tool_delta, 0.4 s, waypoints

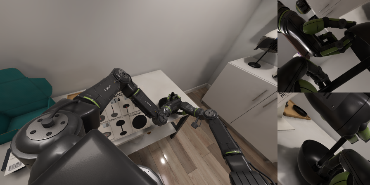R 274 624 397, -22 93 29, -57 -36 74, 0, tips 14 38 124, 23 50 124, 7 52 126, -10 43 56, -22 41 51. L 227 508 449, 7 7 100, -100 -1 7, 10, tips 15 -32 124, 24 -58 126, 6 -58 125, -10 -43 56, -22 -41 51. Base. Head 37 46. Camera 674, 0 73 69, 100 0 0

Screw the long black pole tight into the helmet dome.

R500500500500500500501t500511496i499494497m499494497r500500500l500500500 L502500499500500500499t500501500i500499500m500499500r500500500l500500500 B500500500
